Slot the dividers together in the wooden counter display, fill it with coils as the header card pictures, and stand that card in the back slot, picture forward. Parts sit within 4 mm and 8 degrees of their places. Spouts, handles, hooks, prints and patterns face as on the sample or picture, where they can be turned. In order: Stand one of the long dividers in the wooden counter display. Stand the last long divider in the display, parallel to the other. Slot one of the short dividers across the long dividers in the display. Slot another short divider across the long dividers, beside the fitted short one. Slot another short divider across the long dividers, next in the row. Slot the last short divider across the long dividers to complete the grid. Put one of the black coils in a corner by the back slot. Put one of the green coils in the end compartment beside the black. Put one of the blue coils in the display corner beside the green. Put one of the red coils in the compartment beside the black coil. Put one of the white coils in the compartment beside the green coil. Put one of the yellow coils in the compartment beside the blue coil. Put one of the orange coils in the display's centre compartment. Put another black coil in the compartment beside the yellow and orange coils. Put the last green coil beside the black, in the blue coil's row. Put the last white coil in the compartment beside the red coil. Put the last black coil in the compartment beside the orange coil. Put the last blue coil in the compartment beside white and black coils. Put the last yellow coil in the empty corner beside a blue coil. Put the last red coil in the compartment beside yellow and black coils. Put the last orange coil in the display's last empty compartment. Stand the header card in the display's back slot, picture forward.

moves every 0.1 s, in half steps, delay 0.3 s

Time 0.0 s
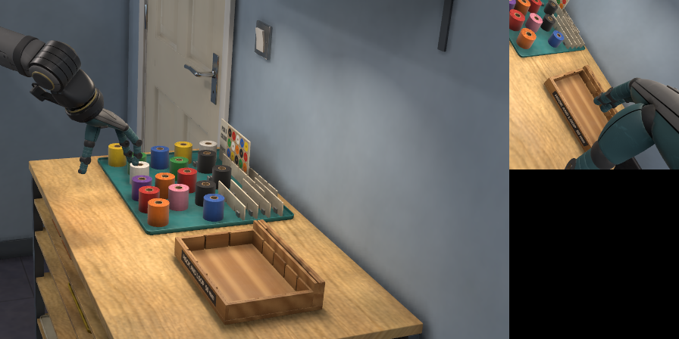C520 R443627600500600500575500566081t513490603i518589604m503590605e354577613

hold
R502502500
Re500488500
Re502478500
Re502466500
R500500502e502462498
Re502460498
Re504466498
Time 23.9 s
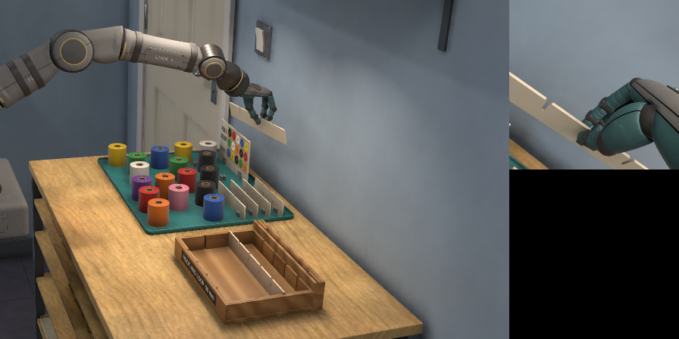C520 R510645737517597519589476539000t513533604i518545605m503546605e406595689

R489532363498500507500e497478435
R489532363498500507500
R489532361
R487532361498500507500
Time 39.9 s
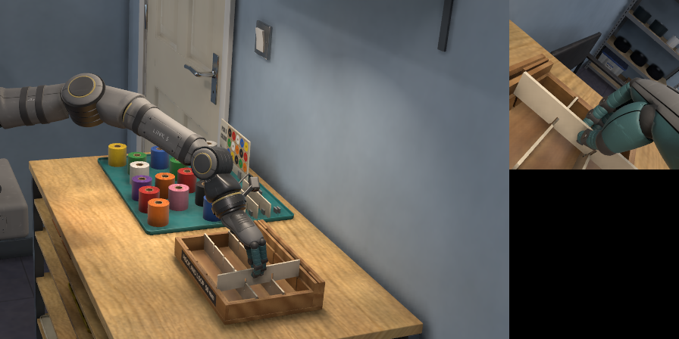C520 R511678609520598504545494411000t513533604i517546605m504545605e421619668

hold
R500496500e501506506
R500490500496500501500e500504510
R500488500492500502500
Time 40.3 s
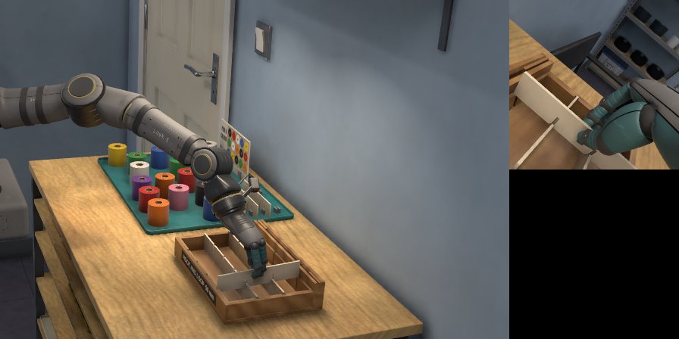C520 R511678609520598504545494411000t513533604i517546605m504545605e421619668

R500490502488502501500
R500492502488502501500
R501492504488502501500
R501496504
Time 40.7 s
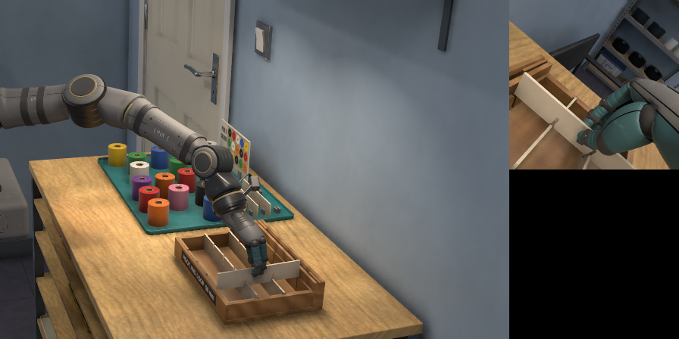C520 R511677609520598501545492411000t513533604i517546605m504545605e421620670

R500504502
R500512500498500500500
R500516500
R500512500
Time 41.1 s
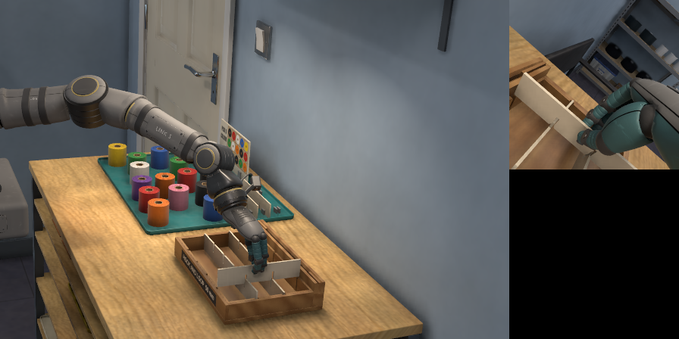C520 R511677609519598495544487411000t513533604i517546605m504545605e421621672

hold
hold
hold
hold
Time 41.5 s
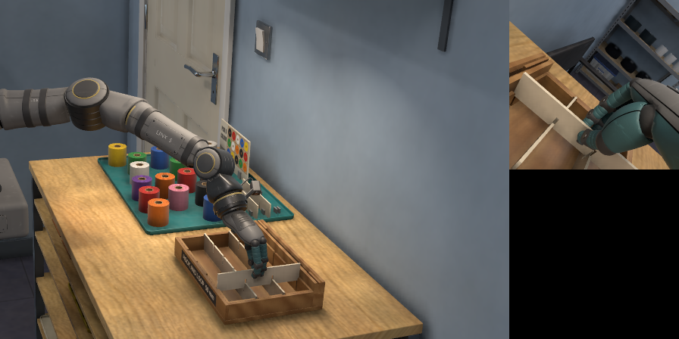C520 R511679609519598495544487411000t513533604i517546605m504545605e421622673

R500514500t501506498i500497499
R500528500498500500500t502511496i500494498m500497499
R500540500t502516493i500490496m500495497
R500542502498500499500
R500530500m500495498
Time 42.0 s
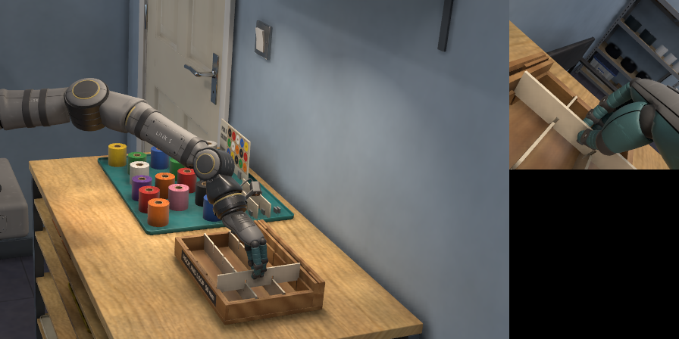C520 R511680609519598494544486411000t513534604i518546605m504545605e421623672

hold
R500506500
hold
hold
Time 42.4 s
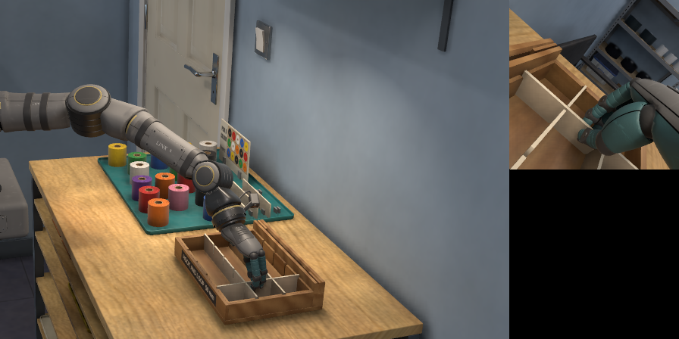C520 R511685610520598493544485412000t514535604i519545605m504545605e422626673

R502502500t500507497i499495498m500498499
R502500500t500499500i500499500m500499500
Ri500501500m500501500
R500500500t500499500i500502500m500502500
Rt500499500i500503500m500503500
Rt500498500i500503500m500503500
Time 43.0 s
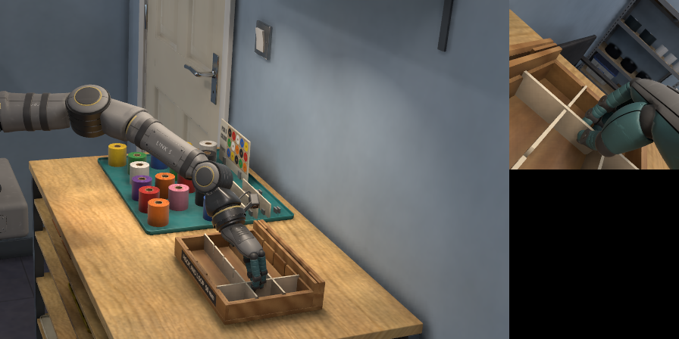C520 R511685609520598493544485411001t513533604i519546605m504545605e422626673

Rt500494500i500504500m500506500
Ri499504500
hold
R500484500
R500460500t499499500
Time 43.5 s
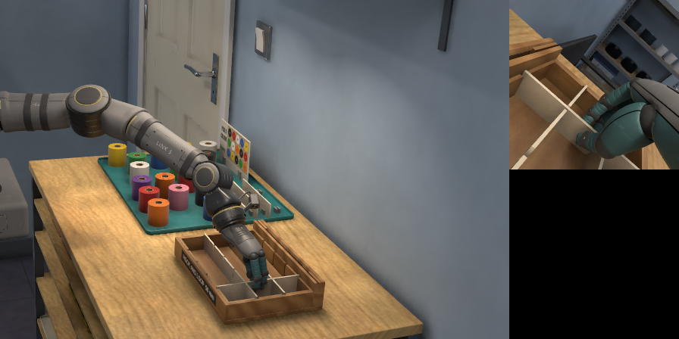C520 R511686609520598493544485411009t513529604i519550605m503550605e422626673

R500440518499492502500t499500500
R500436551499480502500
R500448586497468503500
R500468611497460505500
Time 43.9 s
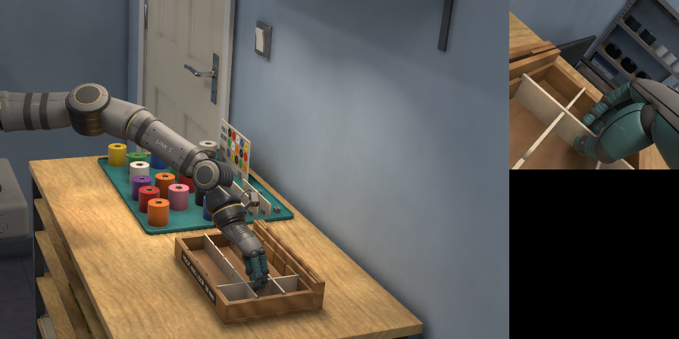C520 R511683609520598493544485411014t513526604i518552605m503553605e422625673

R500486621497456505500
R501494623497454505500
R499498624497454505500
R499498626497454505500
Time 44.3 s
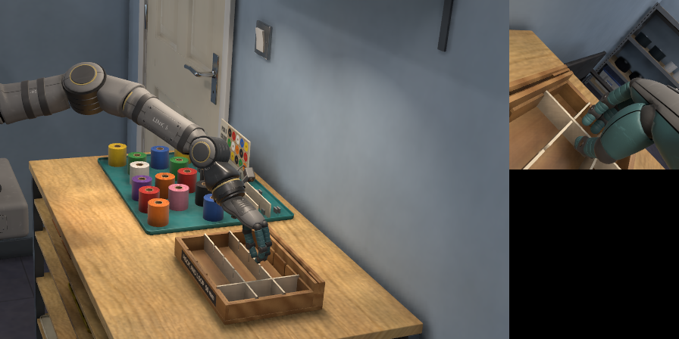C520 R511674624519598495560485421014t512526604i518552605m503553605e417612682

R499498626498454507500
R501498625498454507500
R501496625497452505500
R501496625497452505500
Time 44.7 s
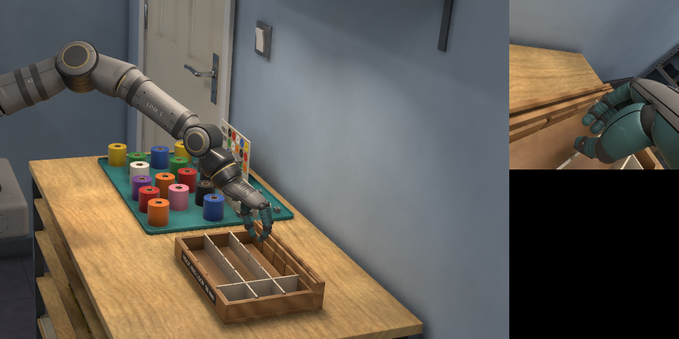C520 R511674645517598498579485440014t512526604i518552605m503553605e412604687

R501496625497452505500e485482508
R501498623497454505500
R501498625497454505500
R501498625497454505500
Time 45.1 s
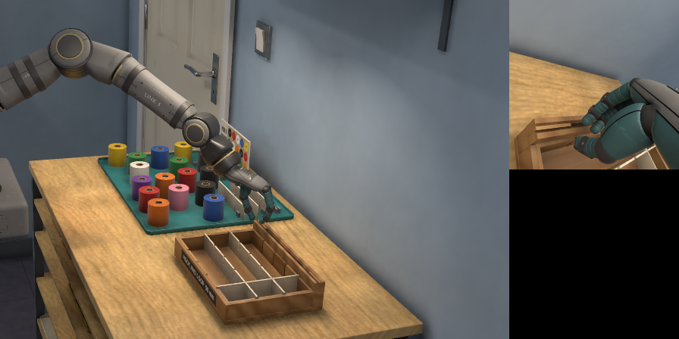C520 R511673663515599500591486461014t512526604i518552605m503553605e409600688

R501496623497454505500
R501496623497454505500
R501498623497454505500
R501498625498454507500
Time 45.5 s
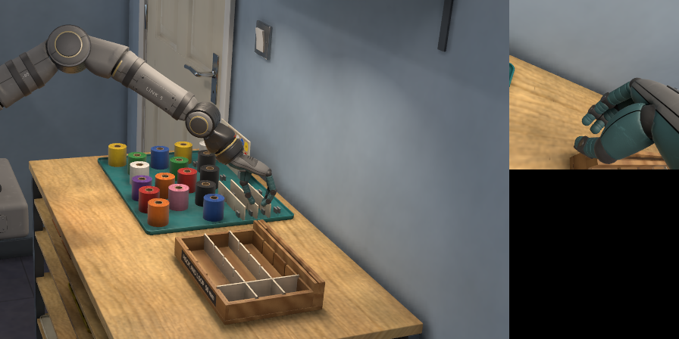C520 R511673687511599501599489491014t512526604i518552605m503553605e408599690

R501502625498454507500
R501508623499454504500
R500524603499460504500
R500540570500472502500
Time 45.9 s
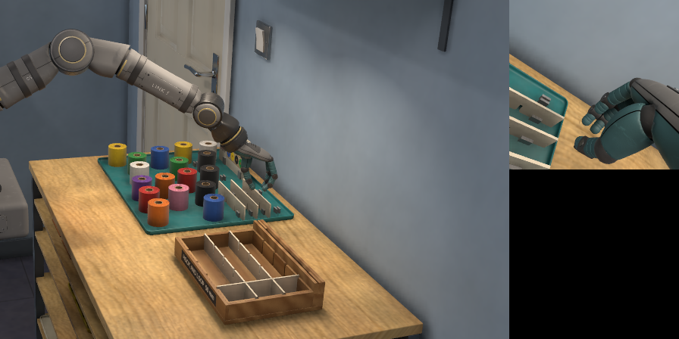C520 R511673708508600502598492518014t512526604i518552605m503553605e410603691

R501544537
R499530515500494500500
hold
hold
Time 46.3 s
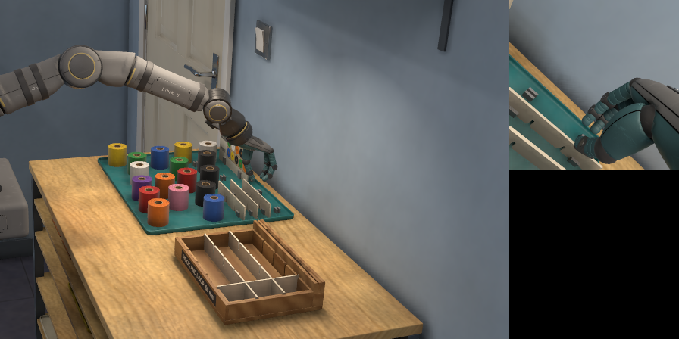C520 R511677725505600502592495538014t512526604i518552605m503553605e413611692

hold
hold
R502514500
R504528501t500501500i500498500m500497500
R504540499t500504500i500496500m500495500
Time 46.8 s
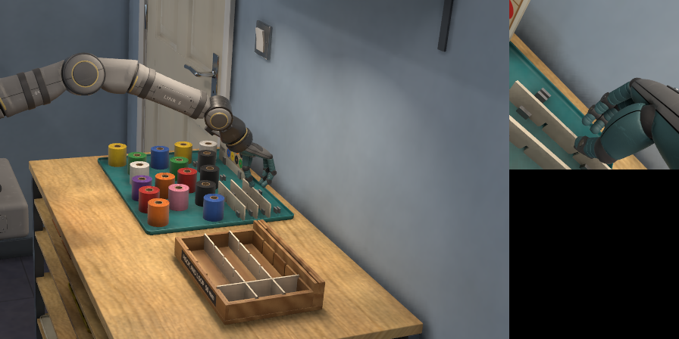C520 R511680726505600502592495540014t512526604i518552605m503553605e413612693

R502538500i500496500m500495500
R500526498i500495500m500495500
Rt500503500i500495500m500495500
Rt500503500i500495500m500495500
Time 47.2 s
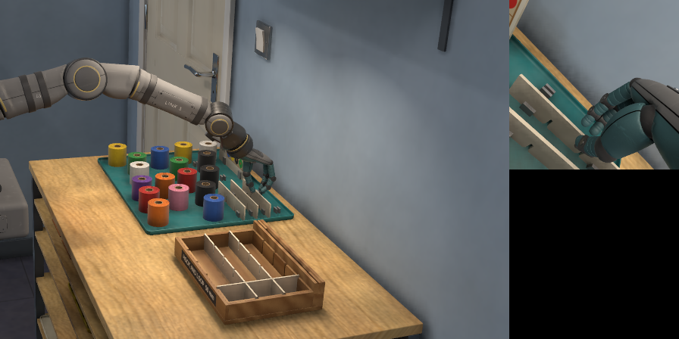C520 R512684726505600502592495540009t513528604i518550605m503549605e414615693

Rt500503501i500495500m500496500
Rt501500500i500499499m500499499
Rt501503499i499498499m500499499
Ri499498498
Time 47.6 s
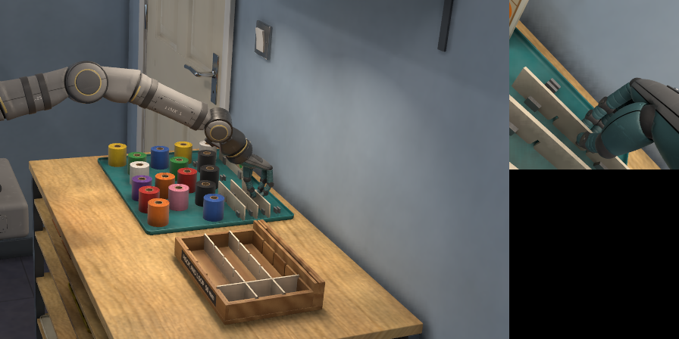C520 R512687726505600502592495540001t513531604i518545606m503544606e415616693

Rt500507498i500497499m500496499
R500486498
R500464498
R500438492502504500500t500506499
R499420478502510500500
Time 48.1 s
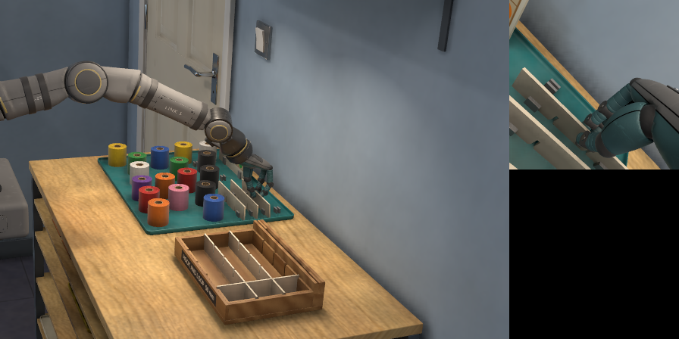C520 R512687726505600502592495540000t513531605i518543606m503543606e415616693

R496424456500520500500
R493444428500530500500
R492468405500540500500
R493482393500546500500
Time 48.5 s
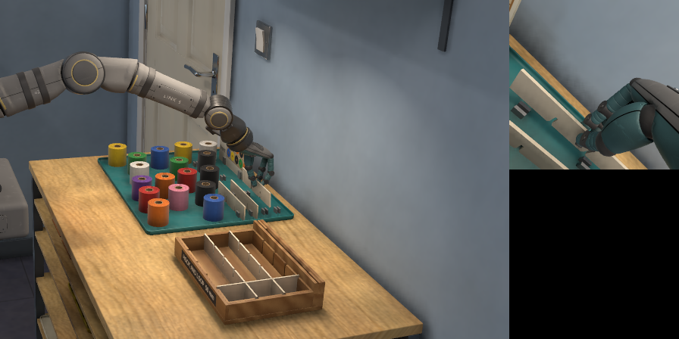C520 R511676723505600502593495535000t512531605i518542605m503543606e412609692

R494486390500548500500
R494488390498548500500
R492488391498546500500e485488514
R492488391500546500500
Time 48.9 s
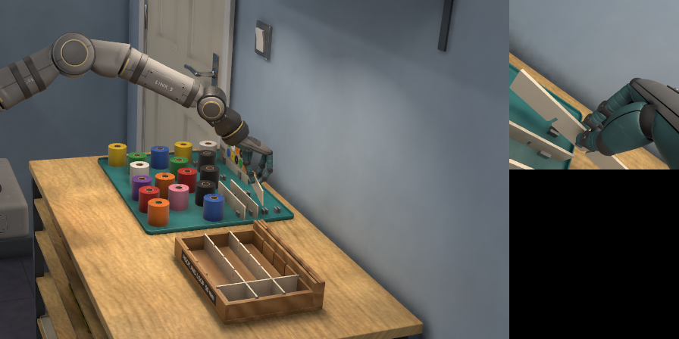C520 R510671707505600501599494512000t512531605i518542605m503543606e408601692

R493488393500546500500
R492488391500548500500
R492490391498548500500
R492490391498548500500
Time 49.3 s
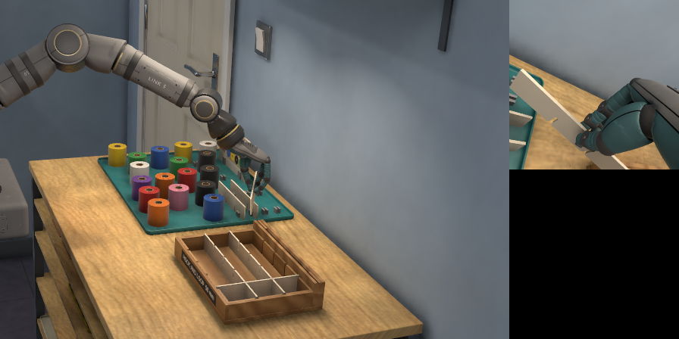C520 R509669688505600500599495484000t512531605i518542605m503543606e406599693

R492488391498548500500
R493488393500546500500
R493488393500546500500
R494488390500546500500
